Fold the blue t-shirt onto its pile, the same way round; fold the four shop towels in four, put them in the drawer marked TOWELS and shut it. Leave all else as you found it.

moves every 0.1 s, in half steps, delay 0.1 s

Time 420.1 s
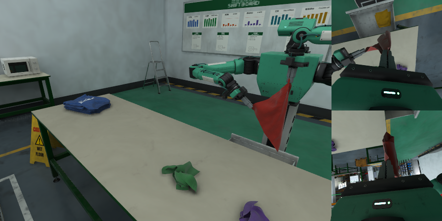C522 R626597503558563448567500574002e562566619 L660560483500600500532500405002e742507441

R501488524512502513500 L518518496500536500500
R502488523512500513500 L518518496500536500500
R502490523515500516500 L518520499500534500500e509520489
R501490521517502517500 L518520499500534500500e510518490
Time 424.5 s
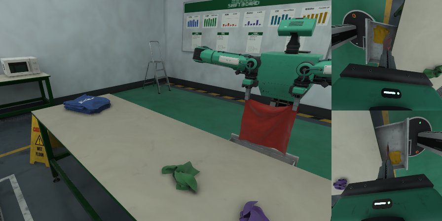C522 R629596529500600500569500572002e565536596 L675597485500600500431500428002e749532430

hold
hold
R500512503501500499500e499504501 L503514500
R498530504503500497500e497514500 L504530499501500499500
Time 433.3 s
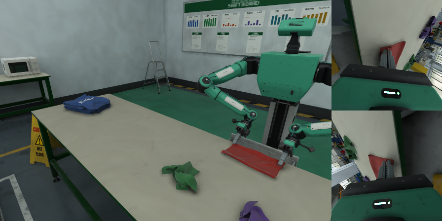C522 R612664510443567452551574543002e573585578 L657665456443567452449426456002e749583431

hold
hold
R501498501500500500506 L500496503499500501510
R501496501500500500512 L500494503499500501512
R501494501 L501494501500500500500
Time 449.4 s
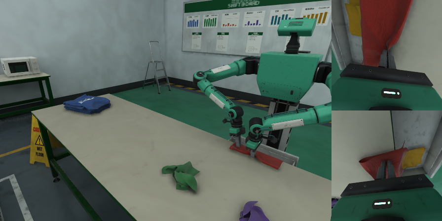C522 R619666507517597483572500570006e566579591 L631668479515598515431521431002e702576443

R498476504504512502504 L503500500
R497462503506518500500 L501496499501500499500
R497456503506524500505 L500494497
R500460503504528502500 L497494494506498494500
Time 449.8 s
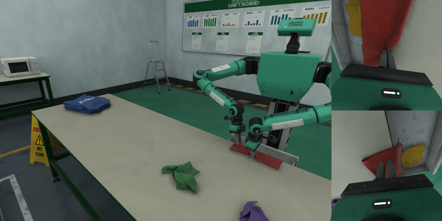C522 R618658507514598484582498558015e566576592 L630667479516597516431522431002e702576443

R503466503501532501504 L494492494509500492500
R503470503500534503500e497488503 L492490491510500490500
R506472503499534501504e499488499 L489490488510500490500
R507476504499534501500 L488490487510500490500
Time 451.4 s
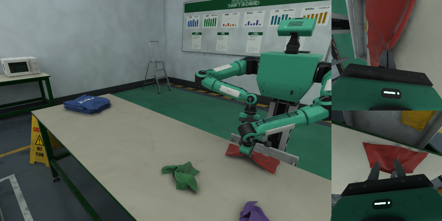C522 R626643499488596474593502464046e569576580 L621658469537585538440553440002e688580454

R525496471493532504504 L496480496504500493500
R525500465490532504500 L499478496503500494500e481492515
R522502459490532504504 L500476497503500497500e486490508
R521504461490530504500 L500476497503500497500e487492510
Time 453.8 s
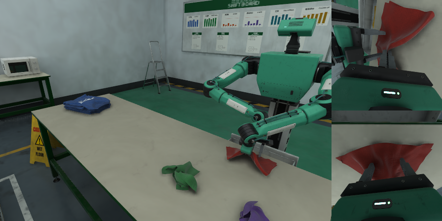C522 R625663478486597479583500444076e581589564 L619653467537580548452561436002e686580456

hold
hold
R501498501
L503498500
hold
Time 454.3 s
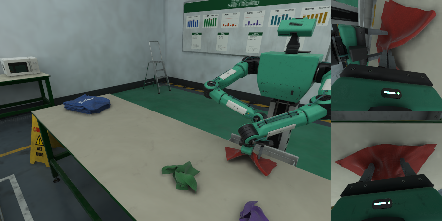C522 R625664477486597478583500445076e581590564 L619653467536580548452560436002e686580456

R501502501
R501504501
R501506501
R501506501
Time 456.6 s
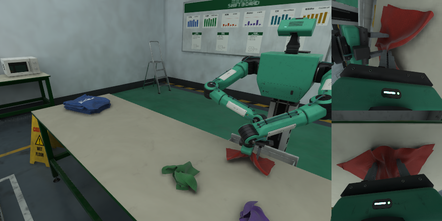C522 R625666477486596478583500445051e582591564 L619653467537580548452560436002e686580456

hold
R500502503
R500502503500500500493
hold
hold
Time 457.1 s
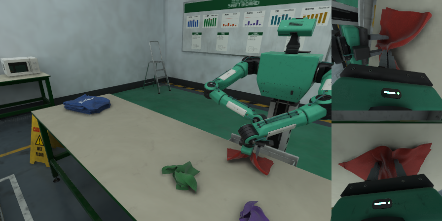C522 R625666477486596478583500445044e582591564 L619653467537580548452560436002e686580456

hold
R501502501501500499494
hold
hold
hold
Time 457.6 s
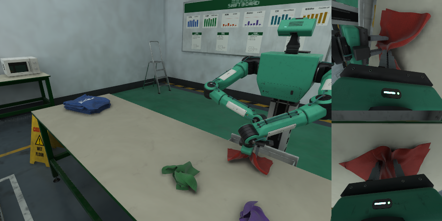C522 R625666477486597478583499445038e582591564 L619653467537580548452560436002e686580456

R501502501500500500492
hold
hold
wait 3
R501502501500500500494 L501500501
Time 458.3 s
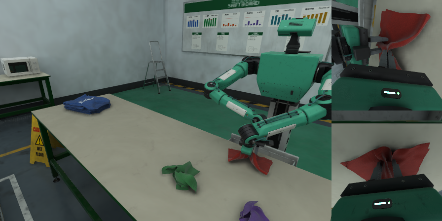C522 R625666477486597478583499445030e582591564 L619653467537580548452560436002e686580456

R501502501500500500490 L500504500503498500500
R501502501500500500493 L500506500
R503502503500500500490 L501506499501500499500
L501506499501500499500
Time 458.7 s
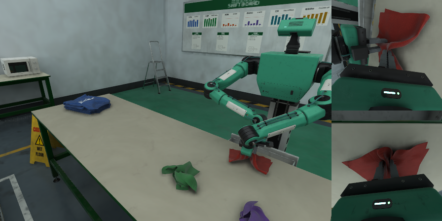C522 R625666477486597478583500445011e582591564 L619654466537579549453561437002e685581457

R501502501500500500496 L500506500501500499500
L500506500501500499500
L500506500501500499500
L501506501501500499500
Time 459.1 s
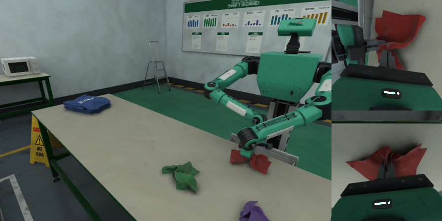C522 R625666477486597478583500445006e582591564 L618656466538578550454563438002e683583460

L501506499501500499500
L501506499501500499500
L501504499501500499500
L501502501
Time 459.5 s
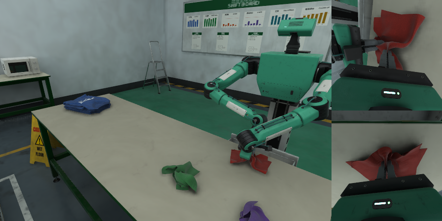C522 R625666477486597478583500445006e582591564 L618657465538577551454564438002e681584462

hold
hold
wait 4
L504498502
hold
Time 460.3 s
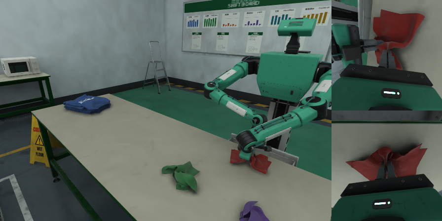C522 R625666477486597478583500445006e582591564 L618658466539577551454564438002e681584463

hold
hold
R503490503 L504488502501500499500
R503478503503500500500 L504476502503500497500
R503462503504500499495e494476494 L504462504504498496500
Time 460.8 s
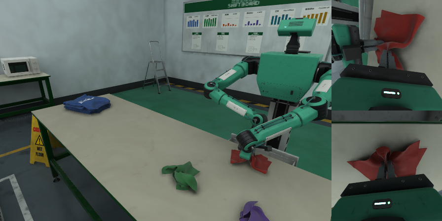C522 R625663478486597480583500445005e581590564 L618655465539576552455566439002e681584462

R504450504503500497500e492470494 L506454506506498497500
R503444506503502497500 L506450506506498497500
R506444506504500496500 L504450507507498496500
R506446506507500496500 L504452507507498493500e490480507
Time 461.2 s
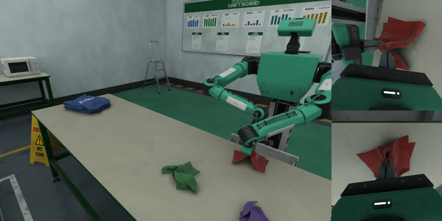C522 R626652479489598482583499445004e579584563 L618645466540572556458569442002e683580459

R505446509509502495500 L504452507509500495500
R507446510509502495500 L507450507509500495500
R507446510510502493500 L508452509510500493500
R508452509510502493500 L508456509510500493500
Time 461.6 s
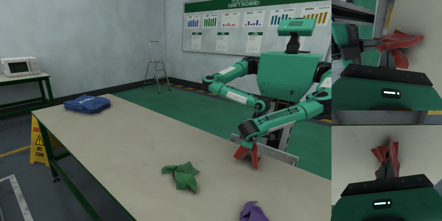C522 R627642480493599488583500444004e578579563 L619636468543567560461574446002e682576458

R507456507509502495500 L505460509509500492500
R507466507507500496500 L507468507507500493500e486488511
R506474506506500497500 L506476506e487482507
R504486504 L506488503501500499500e490490507
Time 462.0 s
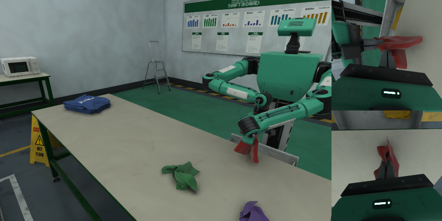C522 R628635482496600494582500443004e578576562 L619629469546562564464579450002e682573458

L504494502
hold
hold
hold
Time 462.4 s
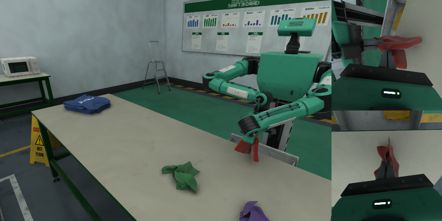C522 R628634482496600494582500443004e578575562 L619629469546562564464579450002e681572458

R501498501
L504498504
hold
hold
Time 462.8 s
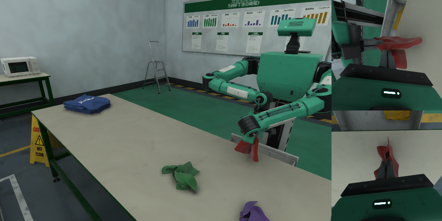C522 R628634482496600494582500443004e578575562 L620629469546562564464579450002e682572458

L503498503
hold
hold
hold
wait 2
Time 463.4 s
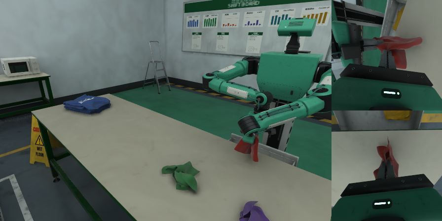C522 R628634482496600494582500443004e578575562 L620629469546562564464579450002e682572458

L503498503500500500510
L503498503500500500508
hold
L504498502
L504498502500500500506
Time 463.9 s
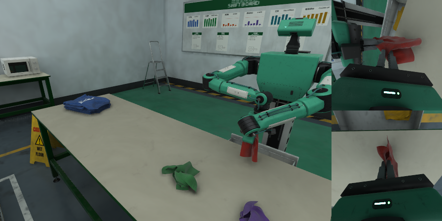C522 R628634482496600494582500443004e578575562 L619629469546562564464579450010e681572458

hold
hold
hold
L501496499499500501500
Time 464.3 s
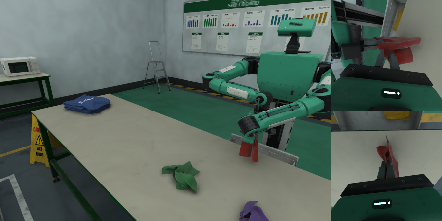C522 R628634482496600494582500443004e578575562 L620629469546562564465579450016e681573458

R503494503501502499500 L493488490494500506500
R506490503 L485478478487500510503
R508488503501504499500 L482472470480500514500
R517486503503504497500e504492490 L485472461474498516500
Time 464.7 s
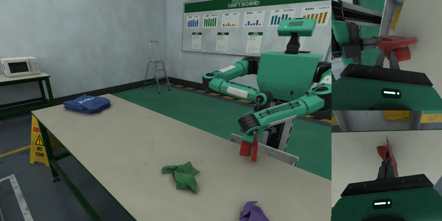C522 R629633482497600495581500442004e578575561 L616626464542570558460572443019e681568458

R530486502503504497500 L500476456473496518500
R541486497503506497500 L511480451473494518504
R554488493503506497500e512504483 L524486447473494515500e548458457
R561488491504506499500e529502461 L528488445473494515500e552458459
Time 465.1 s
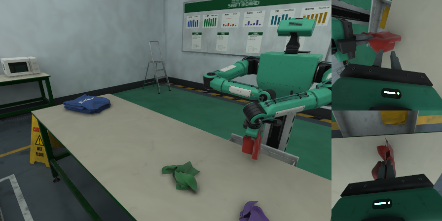C522 R635630482499600497579499439004e581574557 L617622455532583546455556431023e690559449

R564490492504506499500e533502457 L531490448471494516500e557464459
R565492490 L532494450473494515504e557468464
R565496490500504497500 L531498457479492512500
R564500489500504497500 L526500464481488509500
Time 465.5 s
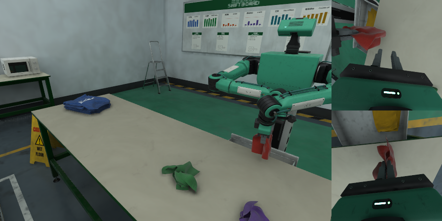C522 R649629479500600499577500437004e588574548 L623621444521593529453536419027e703551440

R567502486499504496500 L525504468484486507500
R571504485497504497500 L526506469487486507503
R575504486496504498500 L526508469487486507500
R577506485 L528508471487486507500
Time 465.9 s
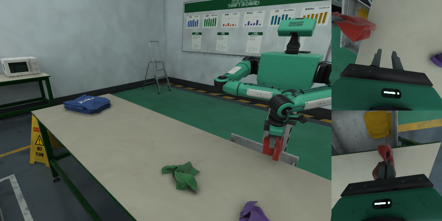C522 R663630476502600499575498434004e597577540 L629622437513597520460524412030e713549436

R575508483497502497500e553508460 L526510472487486507500
R577510485497504497500e553508463 L525512474487484507503
R572510486497504497500e552510467 L522512474486484505500
R568512487497504497500e550516471 L520512475486486505500
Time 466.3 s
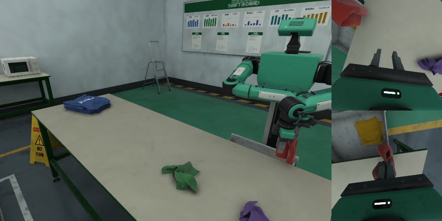C522 R682633471503600497574496432004e608579532 L635625429506599511470512405033e721548433

R562514490497504497500e546514476 L519510476487486507500
R557516493497502497500 L519510479487486507503
R550516497496502496500 L517508481489486505500e520496495
R541520499496502496500 L515506483491488503500e511496497
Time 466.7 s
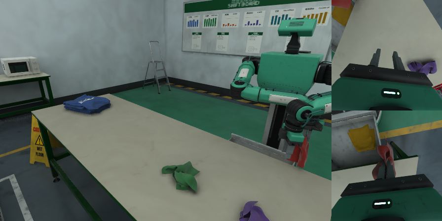C522 R694636469505600496572493431004e617582528 L639628424501600502480502402036e727547431

R537528501494502497500 L516506485496488501500e509500497
R535540502496500496500 L514506486497490500500
R534550501496500496500 L514506486500490500500
R532560502494500494500 L513506488500490500503
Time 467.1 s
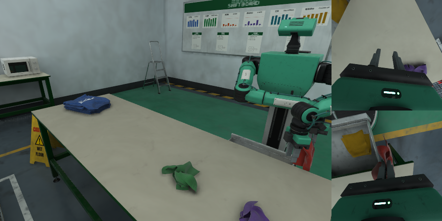C522 R701643469508599493572490431004e622587527 L642629421500600500487500401036e730547430

R528568503493500496500 L512506489500490500500
R524570505494500497500 L510504490500490500500
R520568506496502496500e514534509 L510504493500490500500
R515560507496500496500 L507502496500492500500
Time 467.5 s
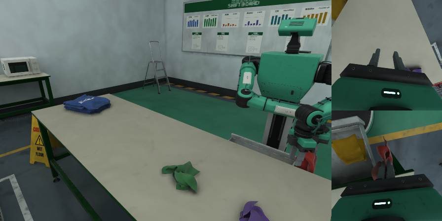C522 R707660469511599490571485431004e626596529 L644631418500600500496500400039e732548430

R508548506497500497500 L504500499500494500500
R506532506497500497500 L501500499
R503514503
R500502503
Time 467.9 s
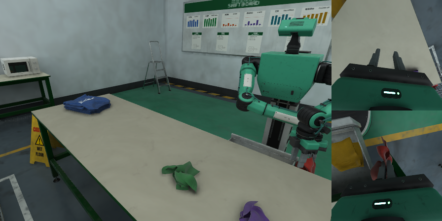C522 R709668470513598488571482432004e627600531 L645632417500600501498501400039e732548430

R500498503
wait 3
L498496504
hold
R498496504 L497496503
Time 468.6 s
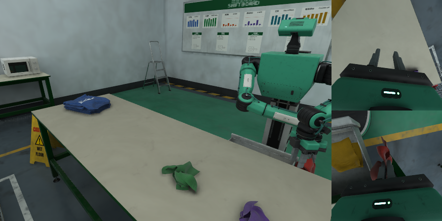C522 R709668470513598488571482432004e627600531 L645632417500600501498501400039e732548430

hold
R499498501
hold
hold
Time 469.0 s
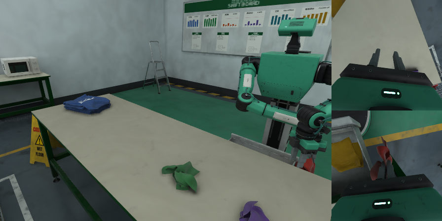C522 R708668470513598488571482432004e627600531 L644632417500600501498501400039e732548430

hold
hold
hold
hold
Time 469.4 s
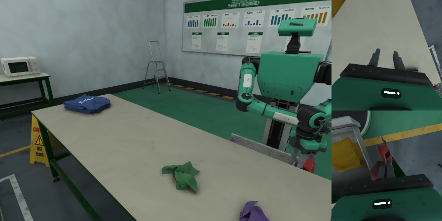C522 R708668470513598488571482432004e627600531 L645632417500600501498501400039e732548430

hold
R497504503500496500500
R494510506497492500500
R490518507494486500500
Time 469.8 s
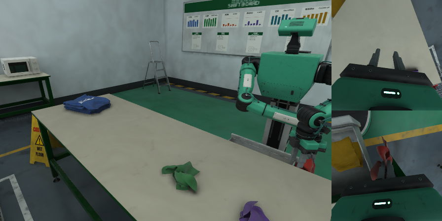C522 R708669470513598488573482434004e627600531 L645632417500600501498501400039e732548430

R487522507493482498500
R484524510493478498500
R486522511493478498500
R487520512492478500500
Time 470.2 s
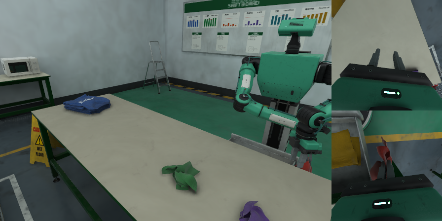C522 R705675471516598485583478448004e623602534 L644632417500600501498501400039e732548430

R486518514493480498500
R484516515493486496500e476504515
R484512515492492494500e471504519
R485510519490498493500e468510525
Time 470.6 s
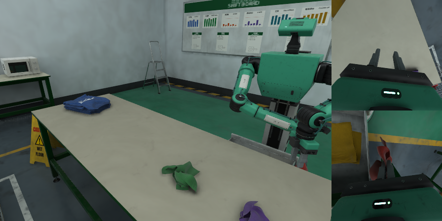C522 R701678474520596480587473458004e618603537 L645632417500600501498501400039e732548430

R485510522490500490500
R487508524490500490500
R487508524490500490500
R485510525490500490500
